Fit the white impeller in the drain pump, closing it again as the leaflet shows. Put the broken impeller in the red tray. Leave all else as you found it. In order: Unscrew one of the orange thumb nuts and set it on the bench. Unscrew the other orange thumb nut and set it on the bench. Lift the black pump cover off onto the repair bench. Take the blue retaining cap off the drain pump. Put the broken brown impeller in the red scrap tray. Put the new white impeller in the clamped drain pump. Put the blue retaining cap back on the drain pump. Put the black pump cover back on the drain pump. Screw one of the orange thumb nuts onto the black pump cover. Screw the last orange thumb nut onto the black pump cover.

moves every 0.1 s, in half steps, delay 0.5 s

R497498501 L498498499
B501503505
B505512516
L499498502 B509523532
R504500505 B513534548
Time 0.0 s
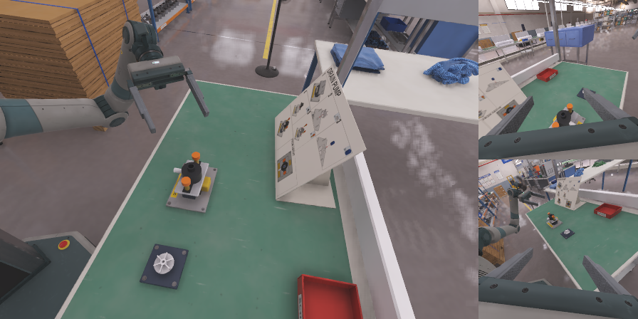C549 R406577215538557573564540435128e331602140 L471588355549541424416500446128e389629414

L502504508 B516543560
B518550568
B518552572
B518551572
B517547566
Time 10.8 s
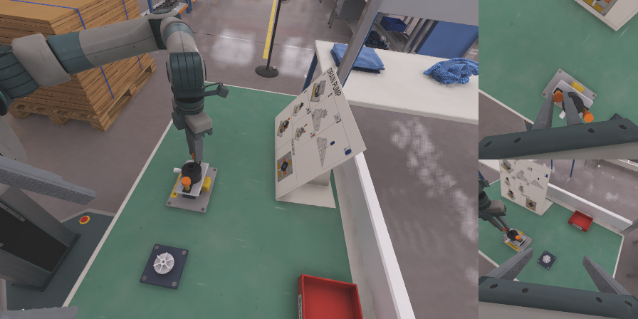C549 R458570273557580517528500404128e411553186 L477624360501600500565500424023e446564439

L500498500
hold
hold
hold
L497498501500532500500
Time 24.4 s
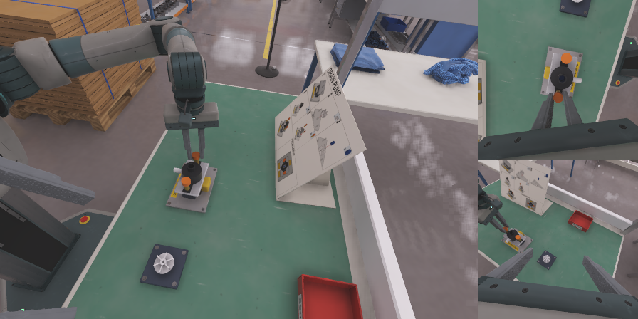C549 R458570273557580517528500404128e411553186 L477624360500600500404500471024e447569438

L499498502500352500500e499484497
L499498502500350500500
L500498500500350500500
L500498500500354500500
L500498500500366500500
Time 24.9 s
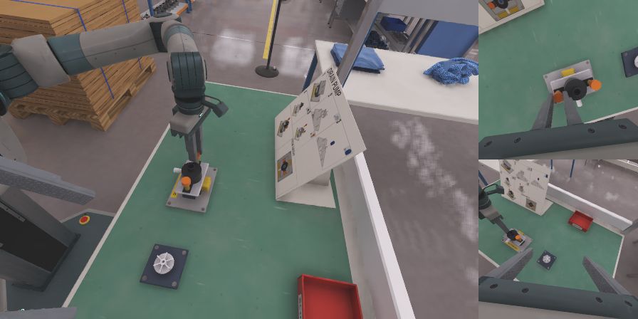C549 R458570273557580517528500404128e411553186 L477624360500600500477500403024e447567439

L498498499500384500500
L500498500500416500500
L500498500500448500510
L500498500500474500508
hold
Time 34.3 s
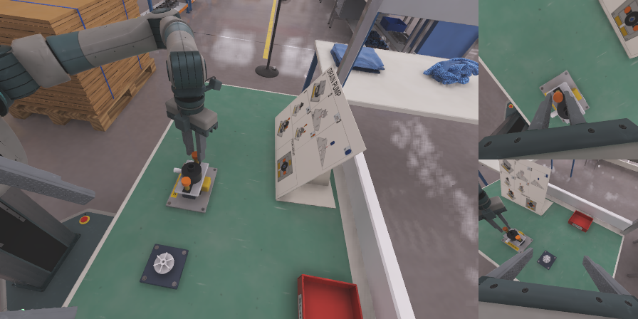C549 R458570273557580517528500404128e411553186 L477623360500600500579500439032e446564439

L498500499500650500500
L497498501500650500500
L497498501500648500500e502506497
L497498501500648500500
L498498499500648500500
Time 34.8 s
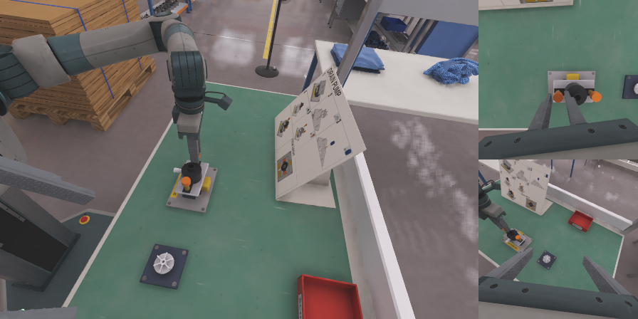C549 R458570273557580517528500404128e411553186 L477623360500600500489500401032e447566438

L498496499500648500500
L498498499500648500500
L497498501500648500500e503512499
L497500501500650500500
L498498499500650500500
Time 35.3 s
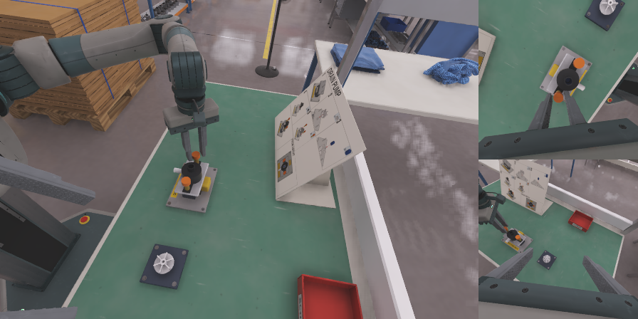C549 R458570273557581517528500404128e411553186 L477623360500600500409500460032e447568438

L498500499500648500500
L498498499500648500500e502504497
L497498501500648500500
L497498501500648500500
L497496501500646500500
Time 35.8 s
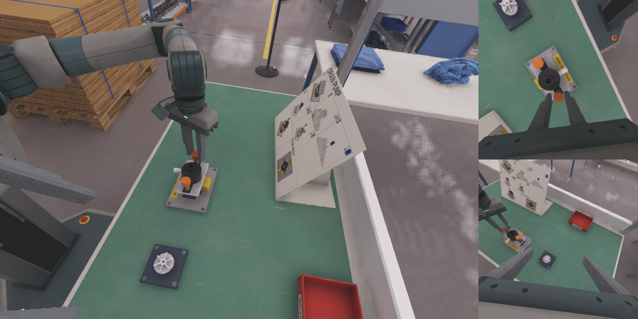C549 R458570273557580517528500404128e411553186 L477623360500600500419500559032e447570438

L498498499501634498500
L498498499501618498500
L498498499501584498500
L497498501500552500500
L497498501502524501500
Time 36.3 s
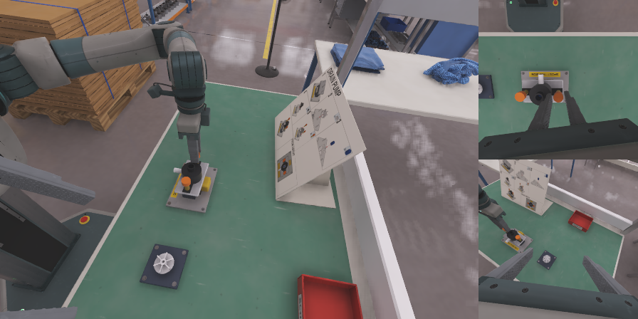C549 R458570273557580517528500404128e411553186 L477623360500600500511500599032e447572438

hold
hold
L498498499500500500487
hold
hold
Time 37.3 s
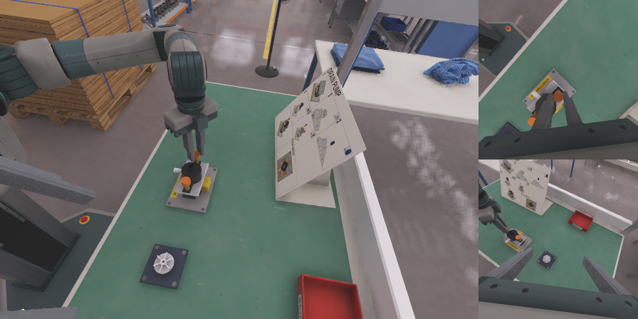C549 R458570273557580517528500404128e411553186 L477623360500600500571500570024e448574437

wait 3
L497498501498454499500e498496503
L497498501498408499500
L497498501500370500500
L498498499500358500500e500492500
L498498499500354500500
L498498499500352500500
L498496499500352500500e499492502
L498496499500352500500
L498496499500352500500
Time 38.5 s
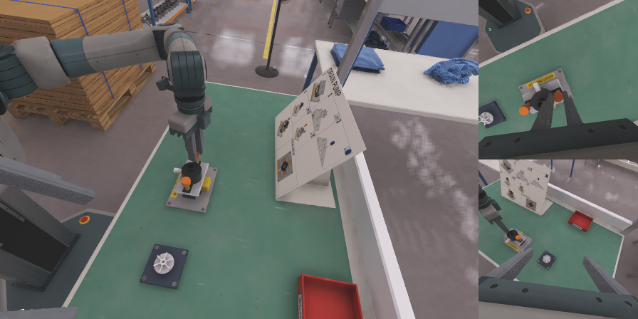C549 R458570273557580517528500404128e411553186 L477623360500600500530500595024e448573438

L498496499500352500500e499490502
L498496499501352498500
L498496499501350498500
L498496499501350498500e500486496
L499496497500350500500
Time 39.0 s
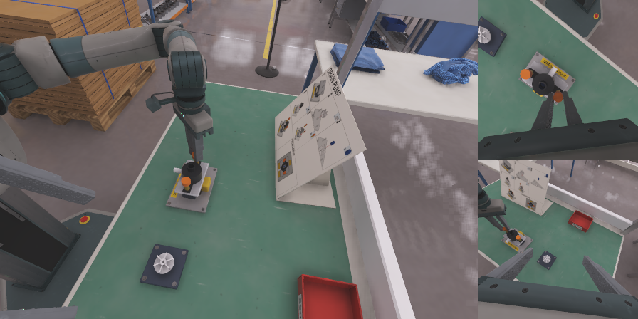C549 R458570273557580517528500404128e411553186 L477623360500600500433500575024e447571438

L499496497498352499500
L499494497499352497500
L501494498499352497500
L501494498499352497500e499482497
L501494498501352498500
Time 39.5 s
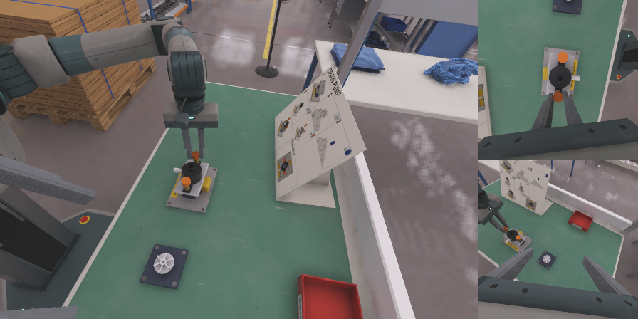C549 R458570273557580517528500404128e411553186 L477623360500600501402500479024e447569438

L501494498501350498500
L500494500501350498500
L500494500501350498500
L500494500501352498500
L500492500501352498500e499482497
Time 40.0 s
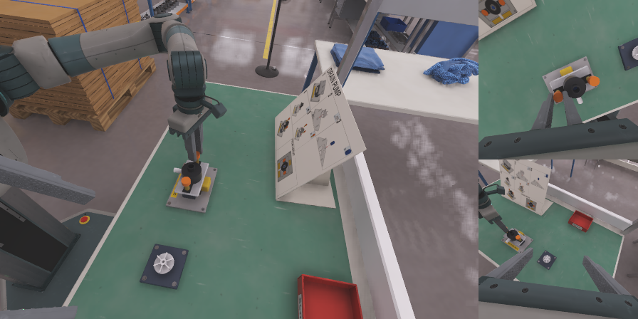C549 R458570273557580517528500404128e411553186 L476623360500600500468500405024e447567438

L500496500501352498500e499482497
L500496500501358498500
L498496499500394500500
L498498499500434500500
L497498501500470500500
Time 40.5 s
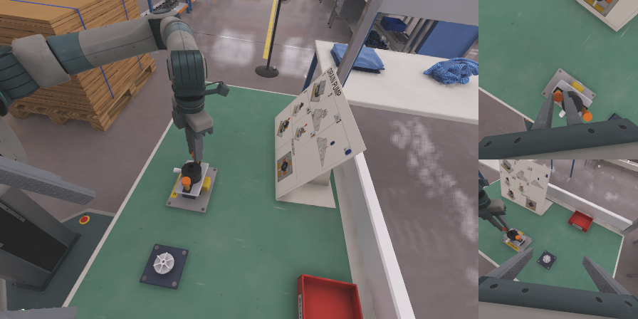C549 R458570273557580517528500404128e411553186 L477623360500600500566500425024e446564438

hold
hold
hold
hold
L500490500
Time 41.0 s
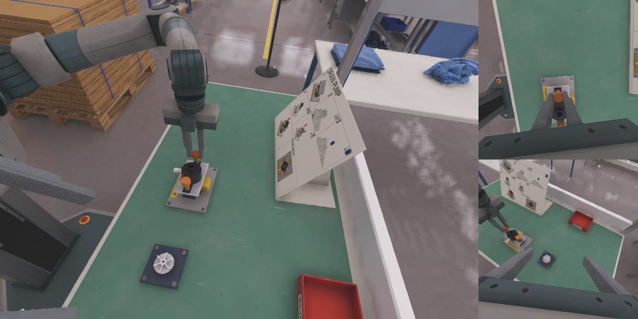C549 R458570273557580517528500404128e411553186 L477622360500600500600500494024e446561438

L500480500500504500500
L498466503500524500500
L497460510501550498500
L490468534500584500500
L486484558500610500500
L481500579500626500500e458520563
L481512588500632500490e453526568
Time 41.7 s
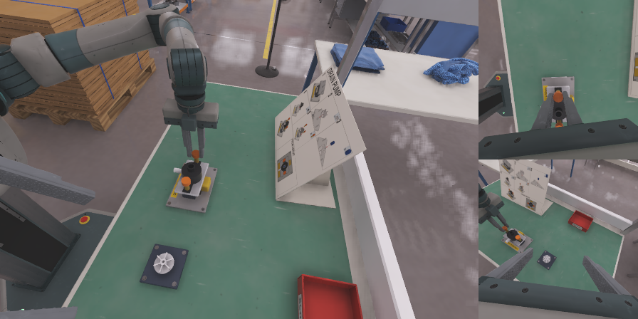C549 R458570273557580517528500404128e411553186 L477621360500600500600500496024e446561438

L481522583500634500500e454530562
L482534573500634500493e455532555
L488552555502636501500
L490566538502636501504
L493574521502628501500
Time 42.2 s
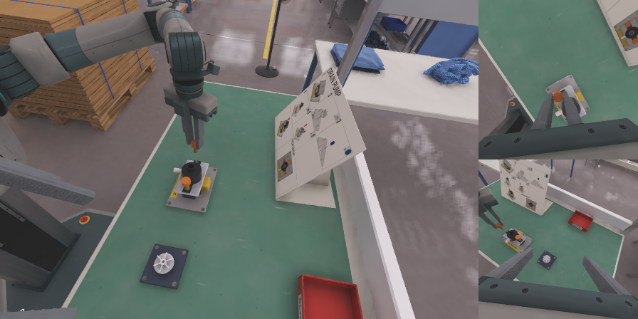C549 R458570273557580517528500404128e411553186 L475617367500600500582500443024e442561444

L497574510500616500500
L498562503498592499500
L498548499498566499500
L498532499500540500500
L497522498
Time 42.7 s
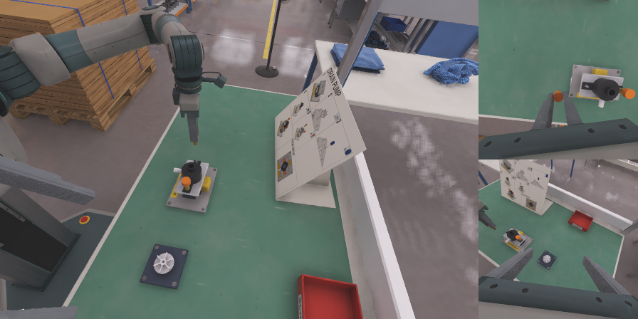C549 R457570273557580517528500404128e411553186 L473625381500600500501500400024e433568455

hold
L498506499
hold
hold
L498500499498500499514
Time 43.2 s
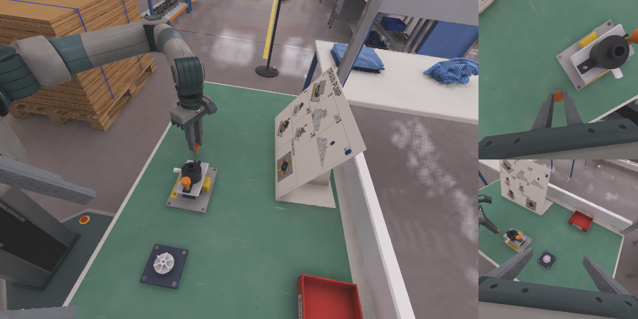C549 R458570273557580517528500404128e411553186 L472637383500600500443500418024e432575457

hold
hold
hold
L497490501
L497478501500502500500e501484498
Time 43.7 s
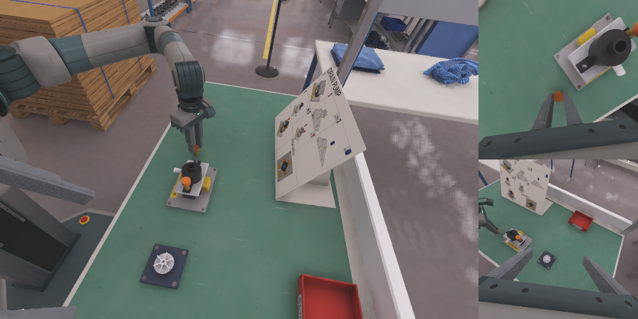C549 R457570273557580517528500404128e411553186 L472639382500600501440500420025e432576457

L498460499500518500500
L498442499501546498500
L499428497501578498500
L497416496502604501500
L499416490502620501500
L498420478502628501500e520468477
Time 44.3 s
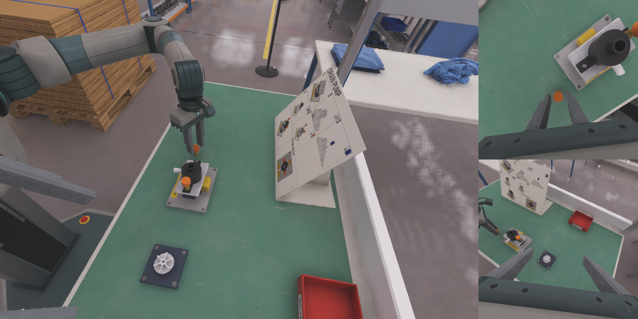C549 R458570273557580517528500404128e411553186 L472638383500600500440500420038e432576457

L498436462500630500500
L498450446500632500500
L498466430502632501500
L500478418502632501500
L500488409500630500500e557498426
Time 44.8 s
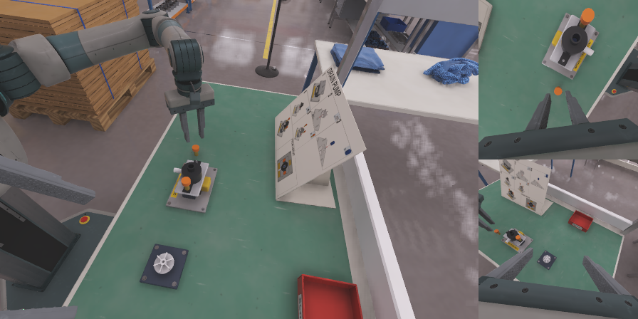C549 R458570273557580517528500404128e411553186 L472624382500600500408500461038e433570456

L499492403500630500500e555496421
L497494402500630500500e548474422
L498494401500632500500e546472418
L500492402500632500500
L500492402500632500500
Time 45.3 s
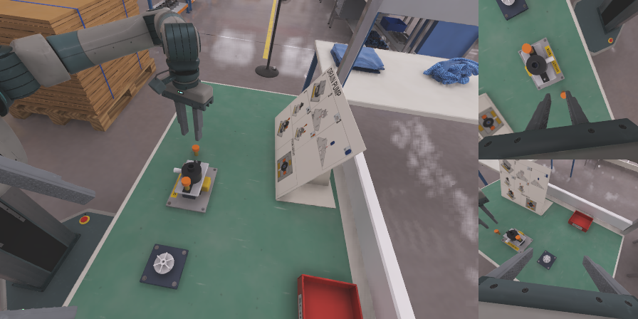C549 R458570273557580517528500404128e411553186 L472615371500600500414500550038e440566447

L500498409500630500500
L500510422500626500500
L498524442500616500500
L498536467498600499500e515530469
L497542485498576499500e507530492
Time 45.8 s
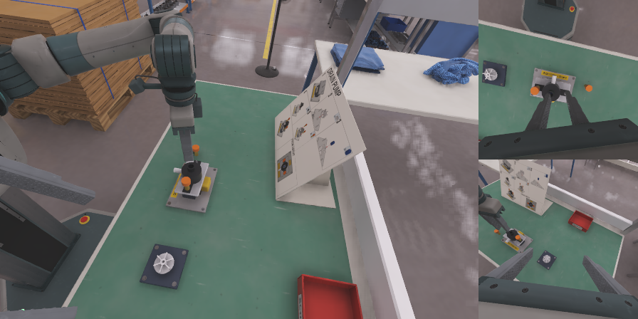C549 R458570273557580517528500404128e411553186 L473614351500600500488500599038e450562431

L497538496498550499500
L497532501500526500500
L499524502
L499520502
hold
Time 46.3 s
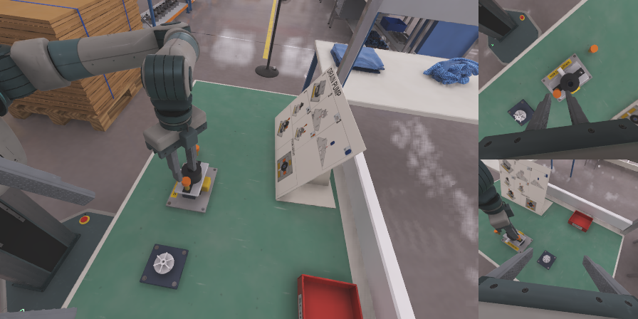C549 R458570273557580517528500404128e411553186 L473616336500600501567499574038e457566418

L498504499498500499462
L498500499
hold
L499498502500500500500
hold
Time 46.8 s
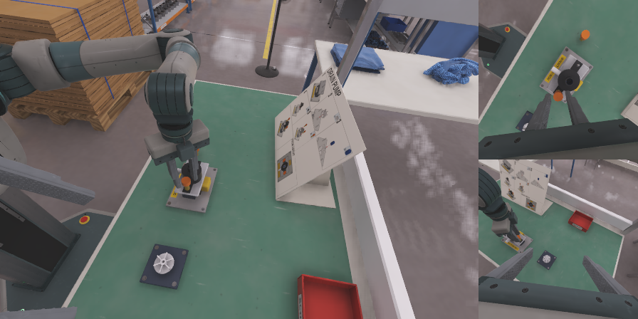C549 R458570273557580517528500404128e411553186 L473623336500600501582500557038e457570418

hold
L497498501500468500500
L497498501500432500500
L497498501500394500500
L497498501500372500500
L497498501500360500500e499486497
L497498501500354500500
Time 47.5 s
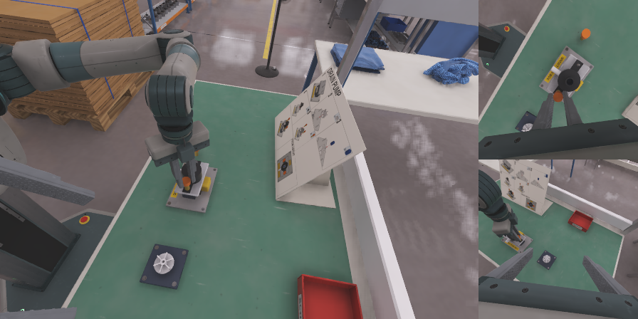C549 R458570273557580517528500404128e411553186 L473624336500600500582500557024e457571418

L497498501500352500500
L497498501500352500500
L498498499500352500500
L498498499500352500500e499484497
L498498499500350500500
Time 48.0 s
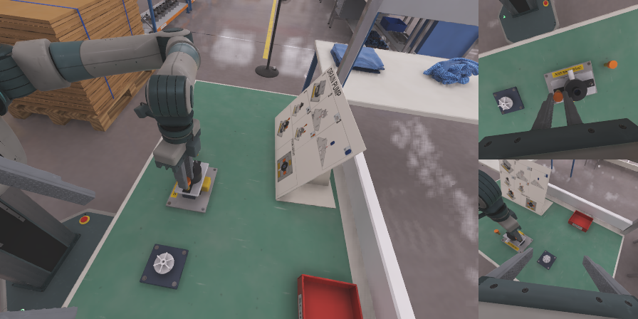C549 R458570273557580517528500404128e411553186 L473624336500600500518500598024e457569418

L498498499500350500500
L498498499500350500500
L498498499501352498500
L498498499501352498500
L498498499500352500500e498484499
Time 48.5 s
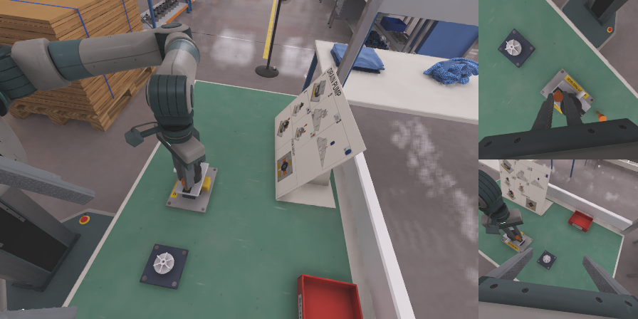C549 R458570273557580517528500404128e411553186 L473624336500600500424500565024e457567419

L499498497500352500500
L501498498501352498500
L501498498501352498500
L501498498501350498500
L501498498499350497500e497484501
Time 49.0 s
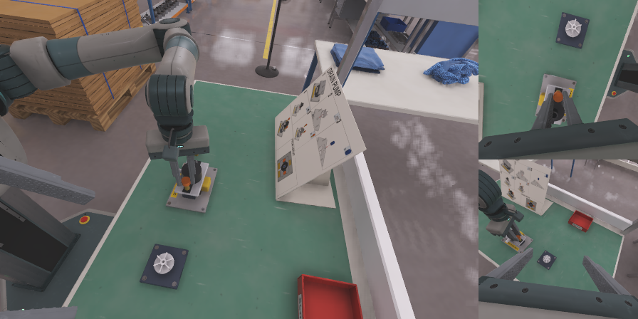C549 R458570273557580517528500404128e411553186 L473624336500600500406500467024e456564419

L500498500501350498500
L500498500501352498500
L500498500501354498500
L500498500501366498500e497478498
L500498500501384498500
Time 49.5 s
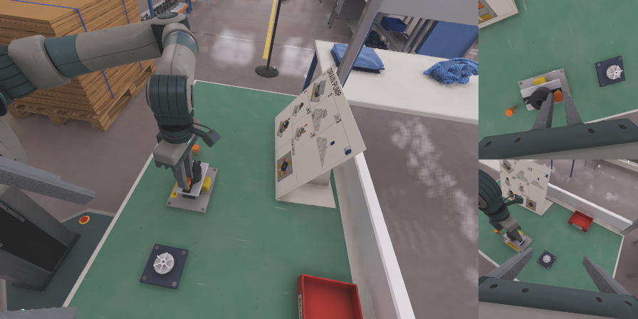C549 R457570273557580517528500404128e411553186 L473624336499600500482500402024e456561419

L500498500501416498500
L500498500501448498510
L500498500501474498509
hold
hold
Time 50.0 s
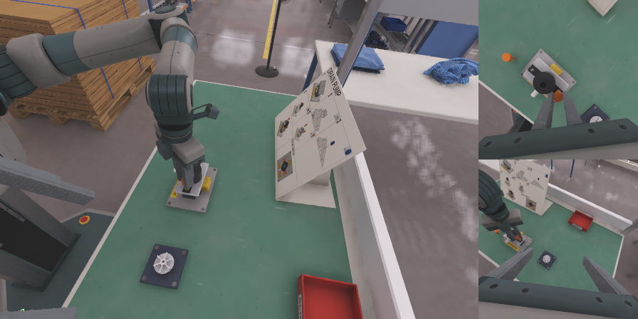C549 R458570273557580517528500404128e411553186 L473624336500600500573500432024e455557419

hold
hold
L499500502500532500500
L498500503500568500500
L498500503500606500500
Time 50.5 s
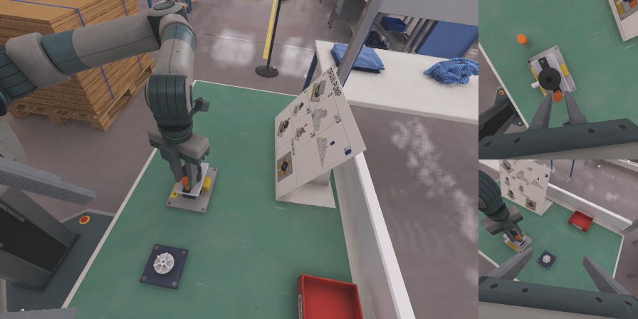C549 R458570273557580517528500404128e411553186 L473624336501600500591499458033e455555419

L497498501500628500500
L497498501500640500500
L497500501502646501500e506518494
L497498501500648500500
L497498501500648500500
L497498501500648500500
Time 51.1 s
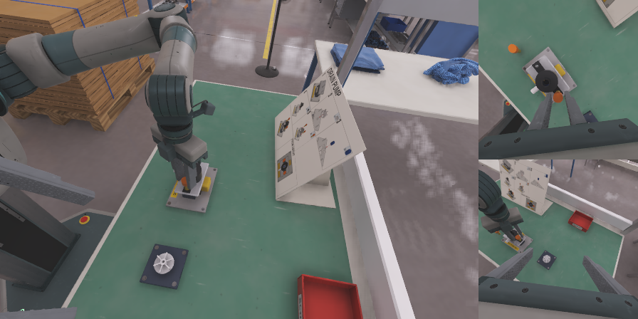C549 R458570273557580517528500404128e411553186 L473624336501600500575500433033e455556419

L499498502500648500500e504516497
L498500499500650500500
L498498499500650500500
L497498501500648500500
L499498502500648500500
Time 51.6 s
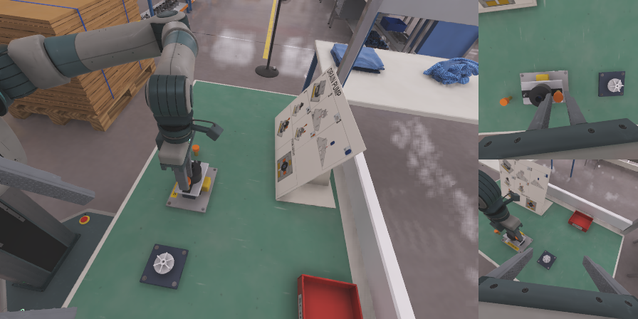C549 R458570273557580517528500404128e411553186 L473624336500600500483500401033e456560419

L499498502500648500500e503512495
L499500502500648500500
L497498501500648500500
L497498501500648500500
L497498501500648500500
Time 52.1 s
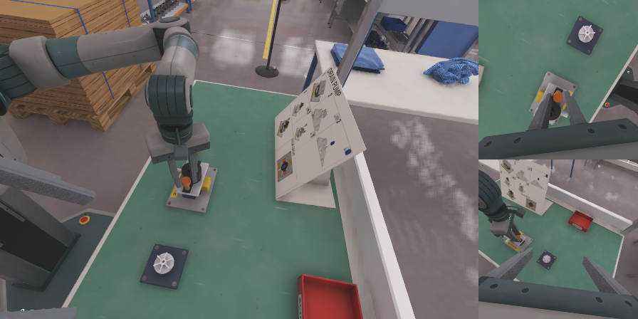C549 R458570273557580517528500404128e411553186 L473624336500600500406500465033e456564419

L497500501500648500500e503512495
L497498501500650500500
L498498499500650500500
L497498501500648500500
L500498500501646498500
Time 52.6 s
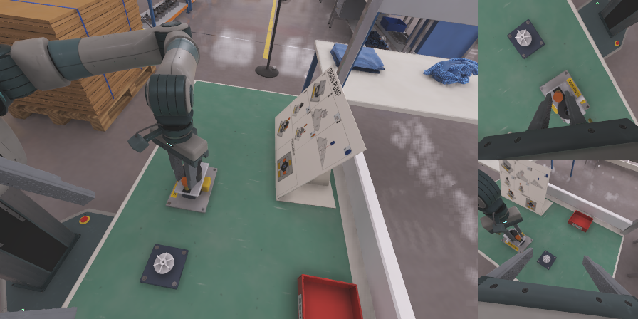C549 R458570273557580517528500404128e411553186 L473624336500600500423500564033e457566419

L499498502501634498500
L499498502501618498500e502508497
L497498501502584501500
L497498501500552500500
hold
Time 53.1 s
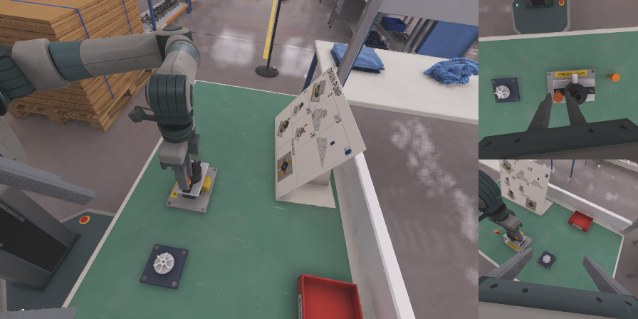C549 R458570273557580517528500404128e411553186 L473624336500600500517500599033e457569419

L497500501500510500500
hold
L498498499500500500487
hold
hold
